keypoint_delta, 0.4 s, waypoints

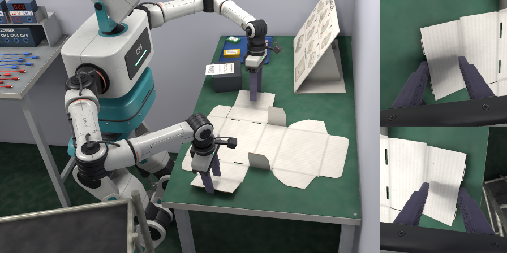R -56 1082 1097, 6 98 16, -37 18 -91, 55. L 125 1082 1548, -7 99 -16, -36 -17 -92, 56. Base. Camera 1118, -7 61 79, 99 12 0

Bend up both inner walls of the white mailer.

R531419573496505490500499498 L469420427503503510501497502 B500500500
